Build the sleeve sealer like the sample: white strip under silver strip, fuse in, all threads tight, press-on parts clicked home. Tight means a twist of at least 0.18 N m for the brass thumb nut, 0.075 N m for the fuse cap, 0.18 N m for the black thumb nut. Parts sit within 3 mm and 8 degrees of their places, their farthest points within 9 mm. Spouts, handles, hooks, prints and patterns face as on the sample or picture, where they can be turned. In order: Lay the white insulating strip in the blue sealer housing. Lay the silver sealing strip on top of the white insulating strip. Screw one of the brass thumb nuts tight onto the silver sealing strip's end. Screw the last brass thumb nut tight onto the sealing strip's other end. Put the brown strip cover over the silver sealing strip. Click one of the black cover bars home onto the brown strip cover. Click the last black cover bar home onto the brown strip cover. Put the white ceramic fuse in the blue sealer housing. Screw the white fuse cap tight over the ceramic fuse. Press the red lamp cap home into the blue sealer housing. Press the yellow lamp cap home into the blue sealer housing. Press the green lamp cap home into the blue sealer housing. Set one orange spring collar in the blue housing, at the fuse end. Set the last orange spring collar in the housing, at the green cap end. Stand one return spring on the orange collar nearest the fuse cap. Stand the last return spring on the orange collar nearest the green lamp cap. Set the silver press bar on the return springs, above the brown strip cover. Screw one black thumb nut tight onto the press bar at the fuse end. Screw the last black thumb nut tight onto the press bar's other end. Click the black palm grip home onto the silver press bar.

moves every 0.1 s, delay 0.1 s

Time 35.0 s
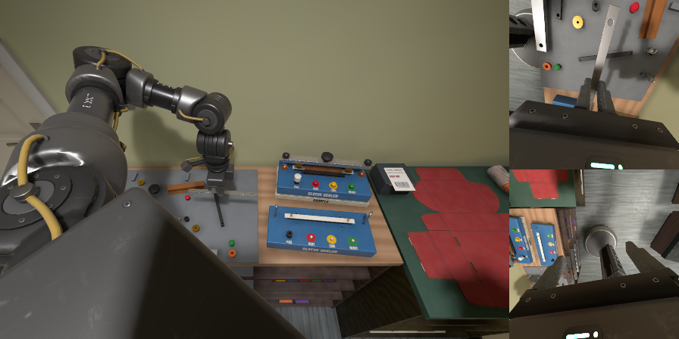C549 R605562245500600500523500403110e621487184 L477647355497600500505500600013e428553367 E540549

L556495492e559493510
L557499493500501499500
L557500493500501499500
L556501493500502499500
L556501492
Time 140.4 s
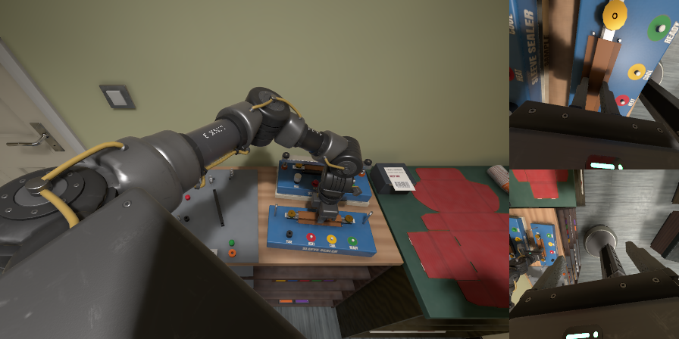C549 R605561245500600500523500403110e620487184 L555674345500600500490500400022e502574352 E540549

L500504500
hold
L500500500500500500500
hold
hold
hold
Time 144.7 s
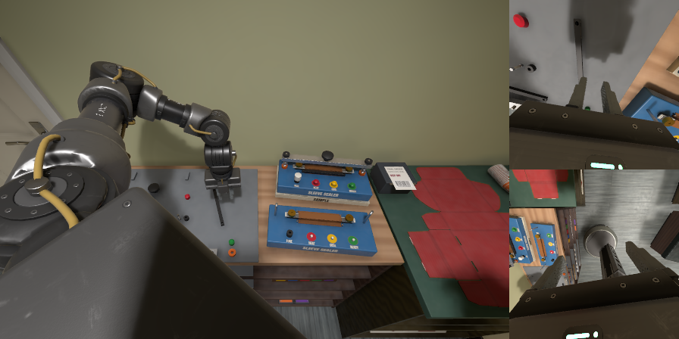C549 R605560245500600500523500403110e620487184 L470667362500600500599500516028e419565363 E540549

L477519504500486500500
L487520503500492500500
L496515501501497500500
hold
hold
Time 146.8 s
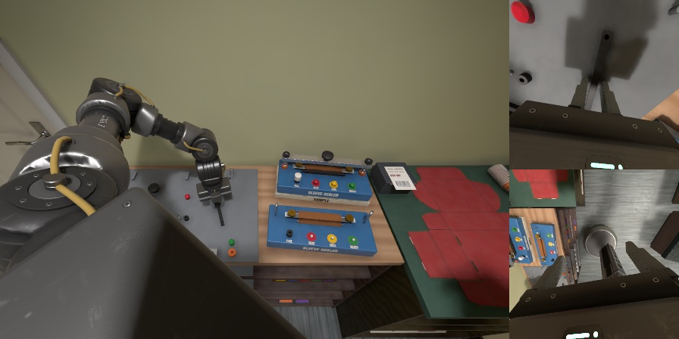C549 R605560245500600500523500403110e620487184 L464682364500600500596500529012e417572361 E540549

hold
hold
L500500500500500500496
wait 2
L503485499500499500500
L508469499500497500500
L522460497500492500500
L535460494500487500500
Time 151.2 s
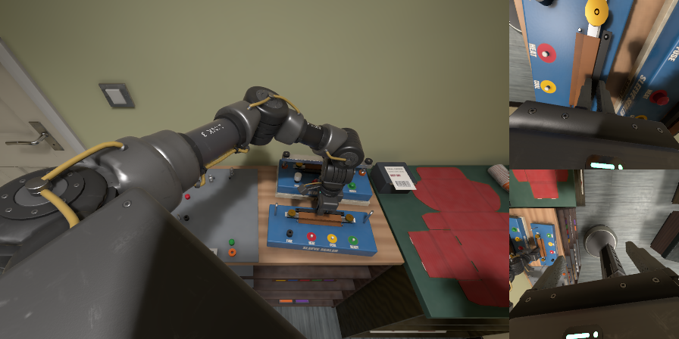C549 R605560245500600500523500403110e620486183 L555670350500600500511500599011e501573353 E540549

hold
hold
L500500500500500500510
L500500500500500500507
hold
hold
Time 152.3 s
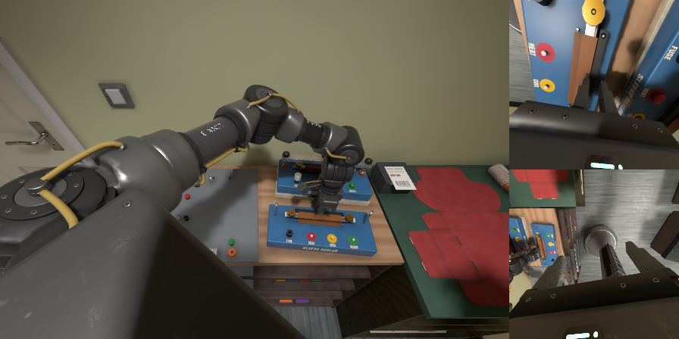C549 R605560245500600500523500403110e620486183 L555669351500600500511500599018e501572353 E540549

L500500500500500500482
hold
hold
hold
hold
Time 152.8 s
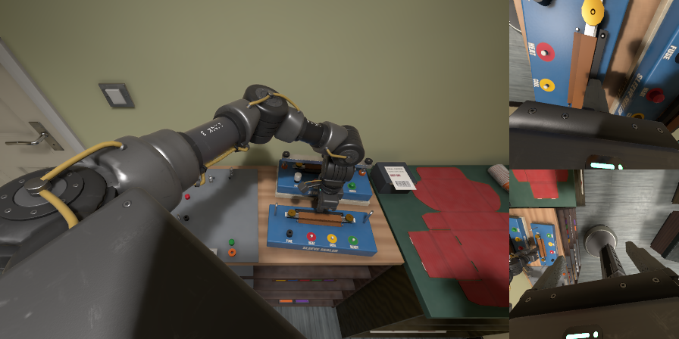C549 R605560245500600500523500403110e620486184 L555669351500600500511500599000e501572353 E540549

L500502500
L500505500
L500507500
L500507500
L500506500
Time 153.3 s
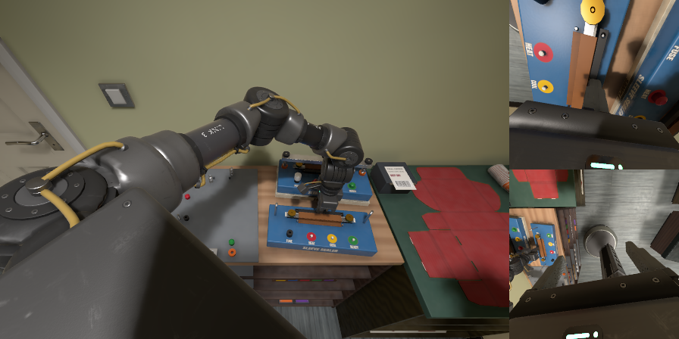C549 R605560245500600500523500403110e620486184 L555671351500600500510500599000e502574353 E540549

L499508500
L499510500
L499512500500500500500
L499514500
L499516500
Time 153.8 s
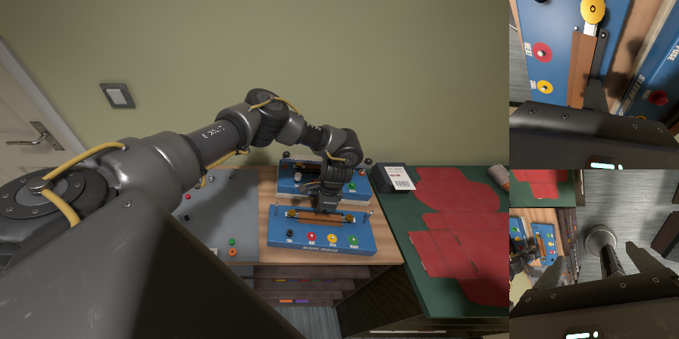C548 R605560245500600500523500403110e620487185 L556671352500600500510500599000e502574354 E540549

hold
hold
hold
L495496499
L489476498500500500500
L476464497
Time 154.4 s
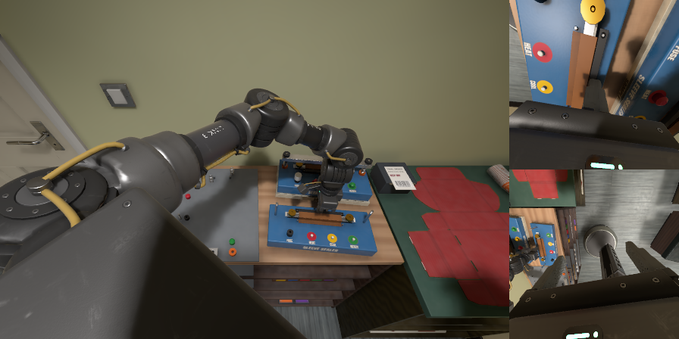C548 R605560245500600500523500403110e620486184 L554670351500600500511500599000e499572355 E540549

L460464494500499499528
L450471490e457475524
L449474491500499500500e460472520
L448478491e459474517
L447483492e459476514
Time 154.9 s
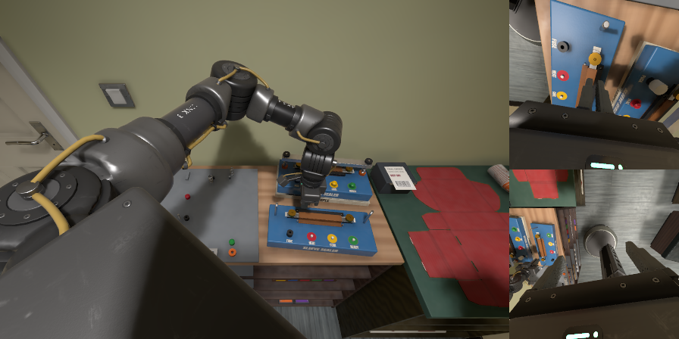C548 R605560245500600500523500403110e620486184 L534654348501600501509499600022e480560366 E540549

L446490491e459482511
L444496490499499501500e456491509
L442502490e455500506
L443505491
L444509491500499500500
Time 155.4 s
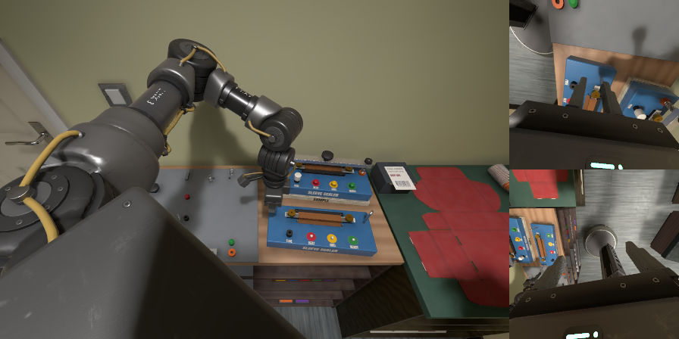C549 R605560245500600500523500403110e620486184 L506651343500600500508500600028e457556370 E540549

L445512490
L446513490
L446513491
L446513491
L446513491500499500500
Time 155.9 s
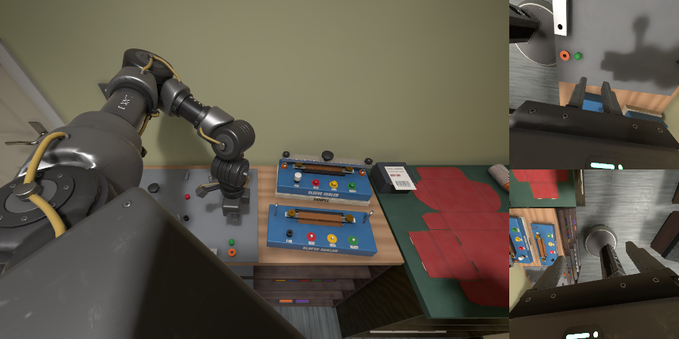C549 R605560245500600500523500403110e620486183 L479657338501600500508500600028e429562367 E540549

L446513491
L446513490
L446513490
L445513490500499501500
L446513491
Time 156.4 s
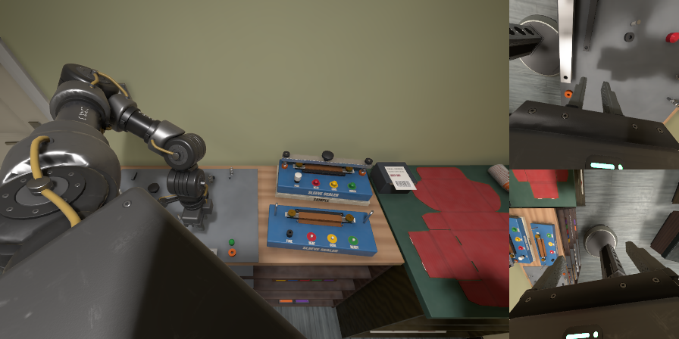C549 R605560245500600500523500403110e620486183 L451664334500600500507500600028e399563354 E540549

L447513491
L452513492
L459513493
L473516496
L487518498
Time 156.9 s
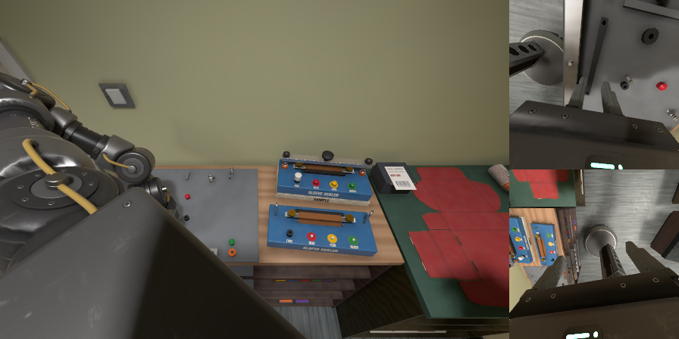C549 R605560245500600500523500403110e620486184 L428671330500600500506500600028e382559339 E540549

L496513500
hold
L501500500
hold
hold
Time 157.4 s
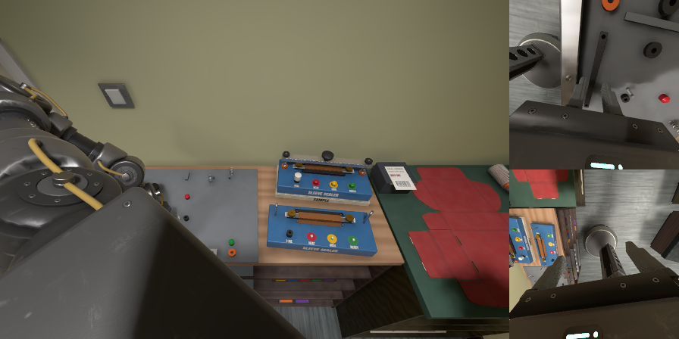C549 R605560245500600500523500403110e620486183 L426675329500600500506500600028e382560340 E540549

hold
L500510500
L500518500
L500518499
L500512500
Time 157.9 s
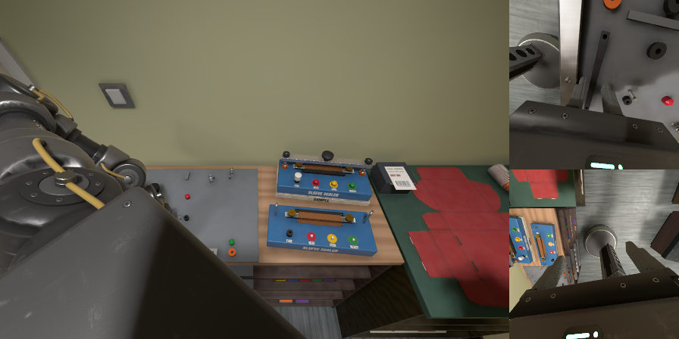C549 R605560245500600500523500403110e620486183 L426679329500600500506500600028e385562343 E540549

L499507499
hold
L500501500
hold
L500500500500500500480
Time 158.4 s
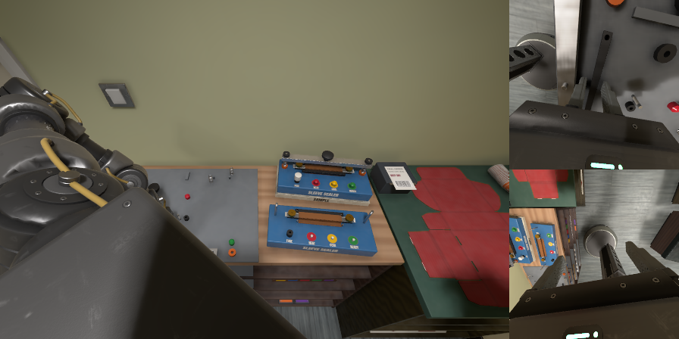C549 R605560245500600500523500403110e620486184 L426682329500600500506500600028e386564343 E540549

L500500500
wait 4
L500500500500500500496
hold
hold
L503486500
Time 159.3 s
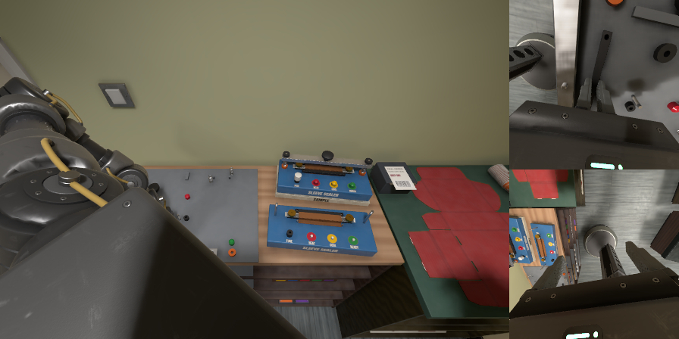C549 R605560245500600500523500403110e620486183 L426682329500600500506500600011e386564343 E540549

L510473501
L527471502
L543478503
L554482505
L557484506e549519534
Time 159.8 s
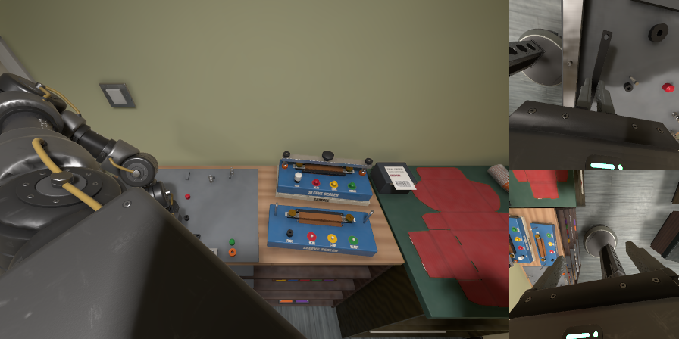C548 R605560245500600500523500403110e620486184 L438671331500600501506499600011e393564349 E540549

L557486506499501500500e555516533
L555486504
L555485504500501500500
L555485504
L555485504
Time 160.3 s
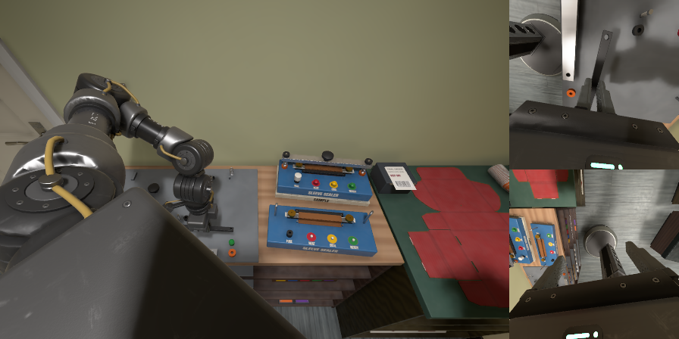C549 R605560245500600500523500403110e620486184 L466664333500600500507500600011e422569364 E540549

L556485505e566489517
L555486505500501500500e566482513
L555485505e562481508
L555485504e557481504
L555485504e557478499
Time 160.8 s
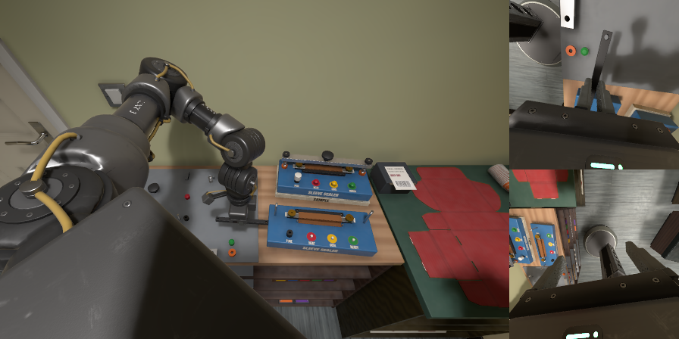C549 R605560245500600500523500403110e619486183 L494656335500600500508500600011e453562370 E540549

L555485505500501500500e552480497
L555486505e547486494
L556488505e546490491
L556491505
L556495505500501499500
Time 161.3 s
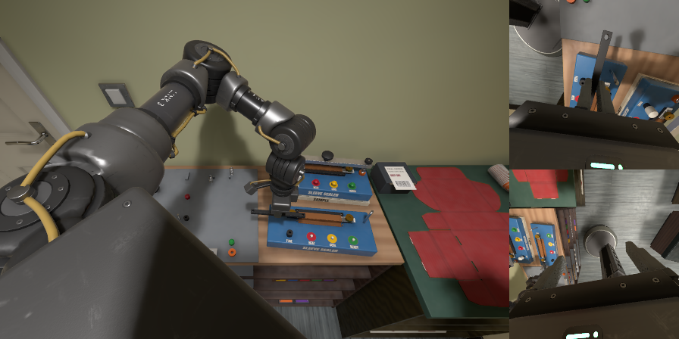C549 R605560245500600500523500403110e620486184 L522650338499600500509500600011e478555366 E540549

L555501505
L552513504
L547525504
L539533503
L529534503
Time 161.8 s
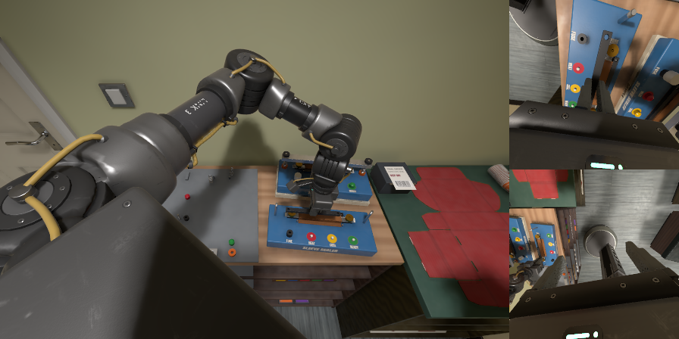C549 R605560245500600500523500403110e620486184 L548656340500600499510501600011e498561357 E540549

L516530502501501499500
L505525501
L499515501
hold
L499501500
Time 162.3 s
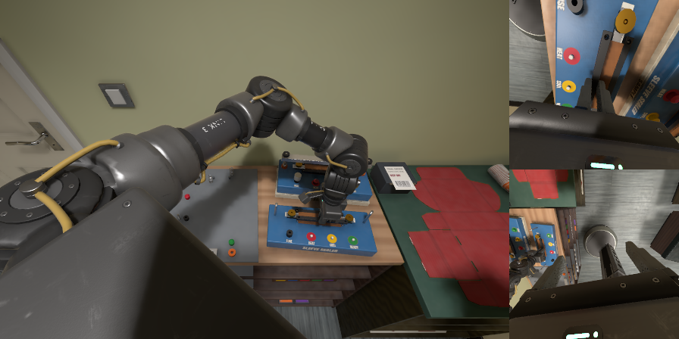C549 R605560245500600500523500403110e620486184 L554668341500600500510500599011e503568353 E540549

hold
hold
hold
L499501500
L499502500
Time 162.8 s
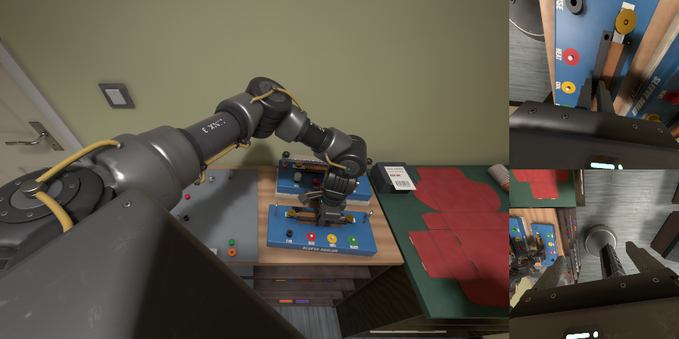C549 R605560245500600500523500403110e620486184 L554668340500600500510500599011e502568353 E540549

L499503500
L500504500
L500505500500500501500
L500505500
L500505500
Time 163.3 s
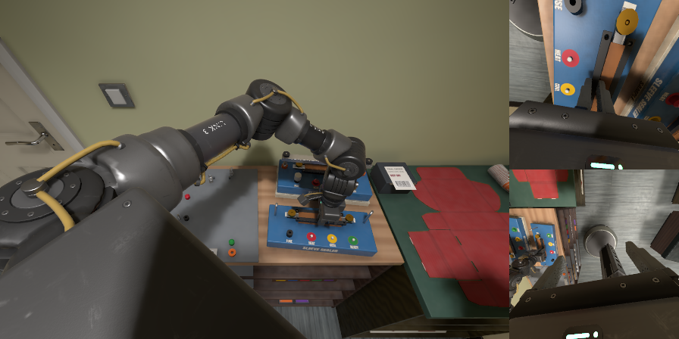C549 R605560245500600500523500403110e620486183 L554670340500600500511500599011e503570353 E540549

L500504500
L500500500
hold
hold
hold
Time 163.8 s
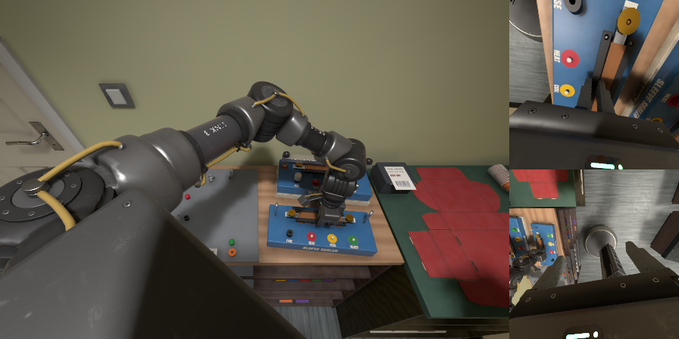C549 R605560245500600500523500403110e620486184 L554670340499600500511500599011e503570353 E540549

hold
hold
L500500500500500500510
L500500500500500500507
hold
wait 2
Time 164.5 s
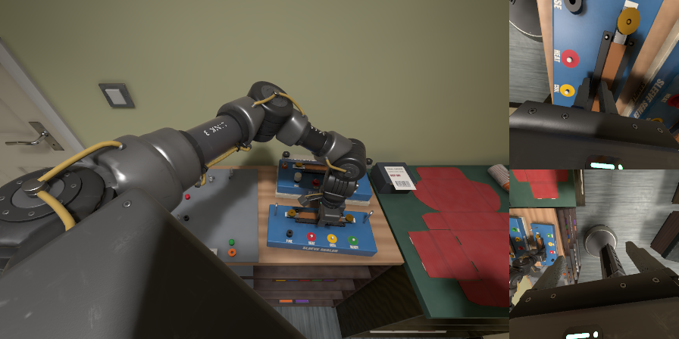C549 R605560245500600500523500403110e620486184 L554670340499600500510500599018e503570353 E540549

L500498499
L500496497500500499500
L500496497
hold
hold
L500499500500500500482
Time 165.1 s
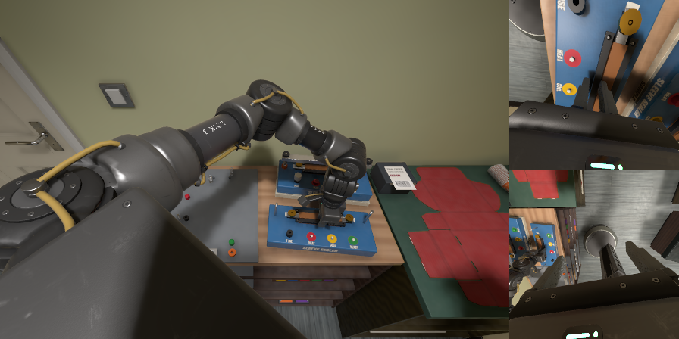C549 R605560245500600500523500403110e620486184 L554669339500600500510500599018e503570353 E540549

hold
hold
hold
L499501500
L499503500
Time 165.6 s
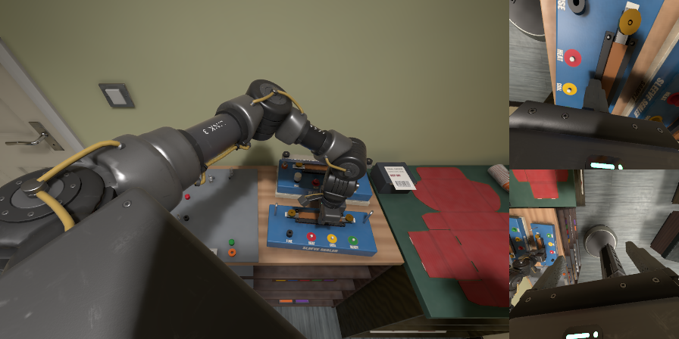C549 R605560245500600500523500403110e620486184 L554669339500600500510500599000e503570353 E540549

L500506500
L500507500
L500506500
L500506500
L500508500
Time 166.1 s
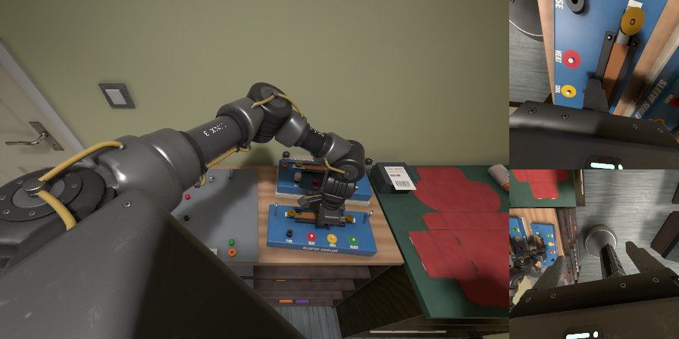C548 R605560245500600500523500403110e620486184 L554671340500600500510500599000e503571353 E540549

L500510500
L500512500
L500515500
L499517500
hold
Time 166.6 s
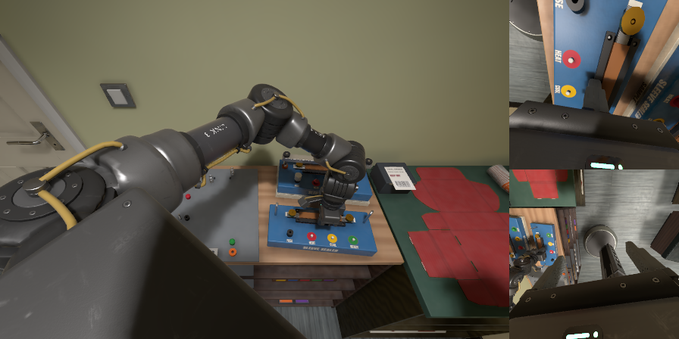C548 R605560246500600500523500403110e621487185 L555672341500600501510499599000e504572353 E540549

hold
L500516500
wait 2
L496495501
L489475501500500500500
L475463503e474472521
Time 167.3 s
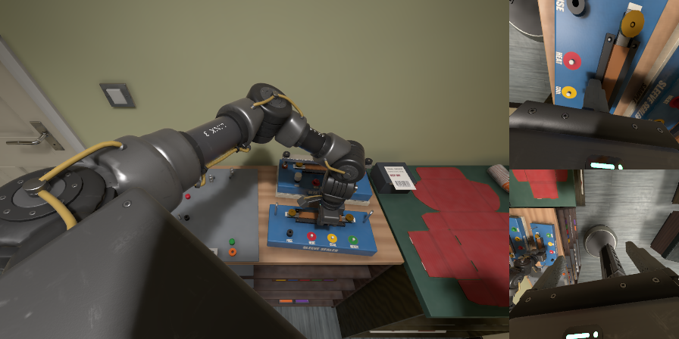C549 R605560245500600500523500403110e619486183 L552668340500600501510499599000e500569354 E540549

L459464503500500500523e465471524
L448469503e455476525
L446472503
L447478505
L446485506
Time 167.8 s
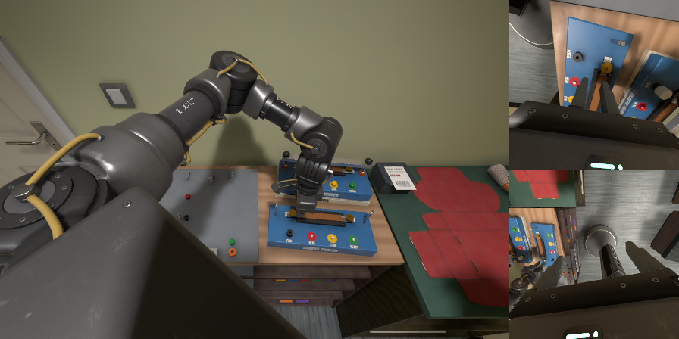C548 R605560245500600500523500403110e620486184 L529652342501600501510499599023e480558366 E540549

L444493506
L442498505
L441503504
L442507504e445503503
L443510504e443503500
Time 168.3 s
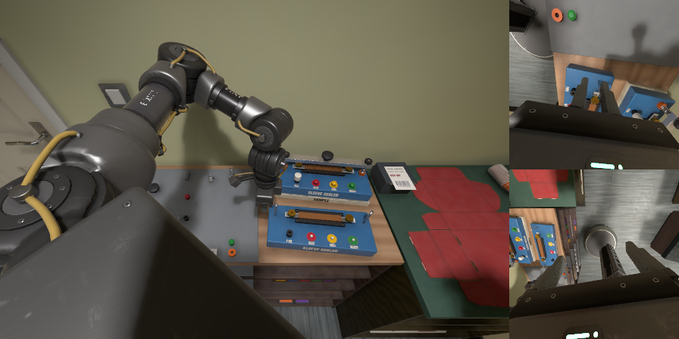C549 R605560245500600500523500403110e620486184 L500652344500600501510499599023e452557370 E540549

L444511505e441504496
L444512505e439505492
L444512505e437505488
L443512504499500500500e438504482
L443511504
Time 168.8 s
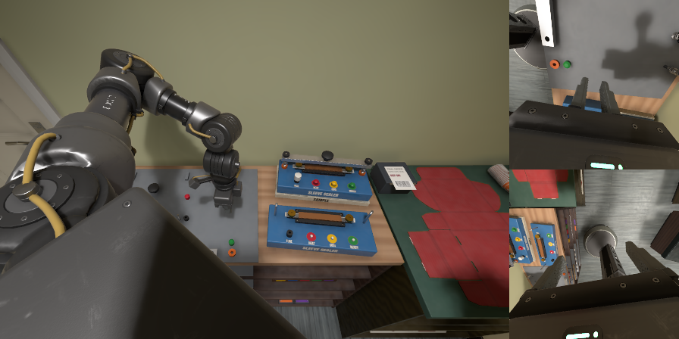C549 R605560245500600500523500403110e620486183 L472658347500600500510500599023e421559365 E540549

L444511504
L444511505
L443511505
L445511505
L450512504
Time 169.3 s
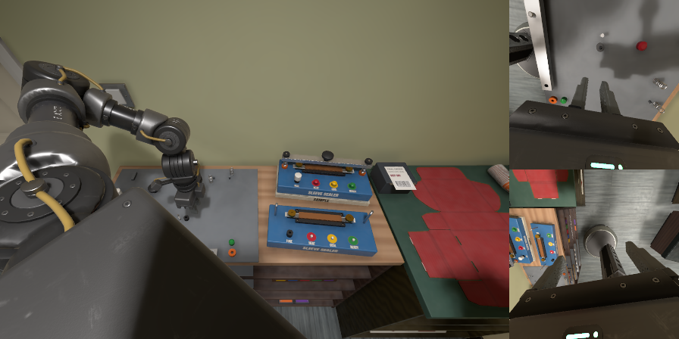C549 R605560245500600500523500403110e620486183 L444663349500600500510500599023e393559350 E540549

L458513504
L472516502
L486518501
L496513501
hold
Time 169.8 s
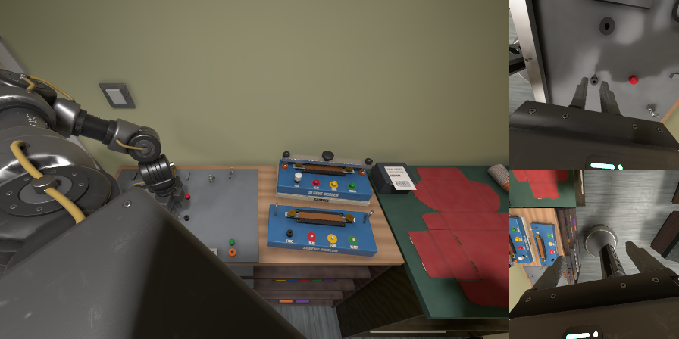C549 R605560245500600500523500403110e620486183 L431671350500600500510500599023e386559344 E540549

hold
hold
hold
hold
L500506500
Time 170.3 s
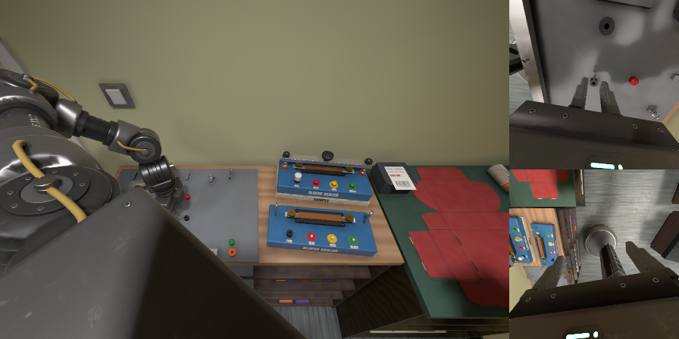C549 R605560245500600500523500403110e620486184 L431671350500600500510500599023e386559344 E540549

L501513500
L500519499
L500519499
L500514500
hold
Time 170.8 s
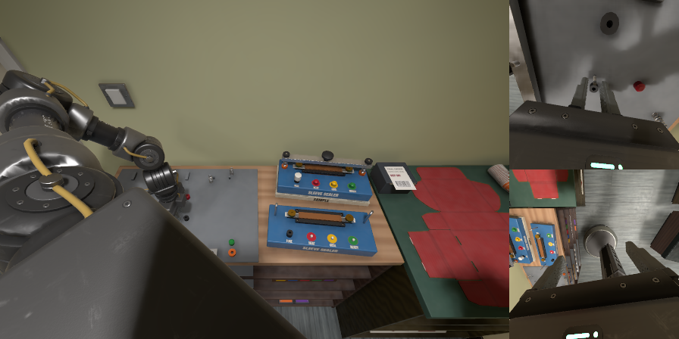C549 R605560245500600500523500403110e620486183 L431679350500600500510500599023e390562347 E540549

L500502500
hold
L500500500500500500477
hold
hold
hold
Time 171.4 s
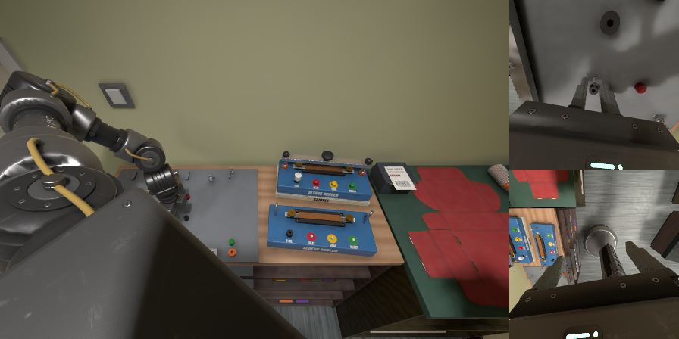C549 R605560245500600500523500403110e620486183 L431679350500600500510500599006e390562347 E540549

hold
hold
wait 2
L503487499
L509475498
L526474495500499500500
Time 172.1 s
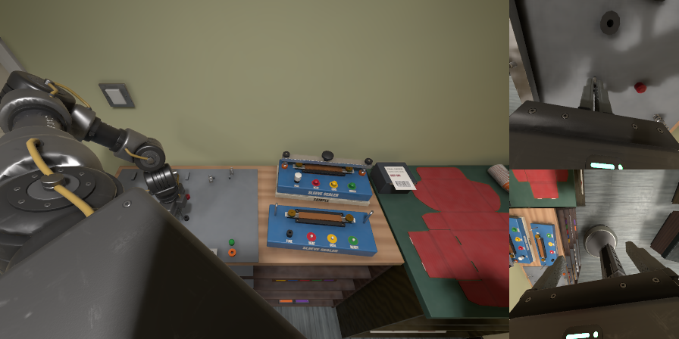C549 R605560245500600500523500403110e620486183 L432676350500600500511500599005e388560346 E540549

L542482491500498500500
L553489490
L556492490500498500500
L556492489
L555492489499498500500e559506529
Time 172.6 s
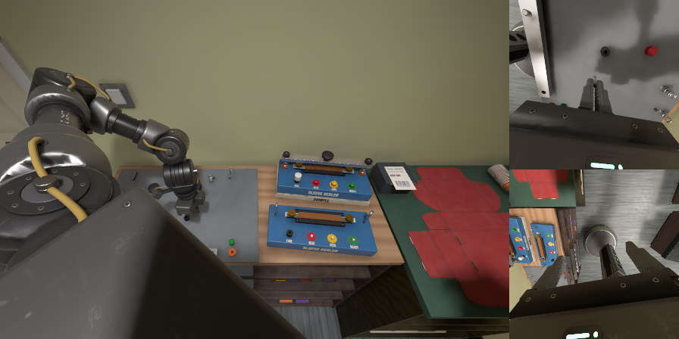C549 R605560245500600500523500403110e619486183 L457668345501600500507500600005e406565358 E540549

L554492489
L554492489500498500500
L554492488
L555492489500498500500
L554492489
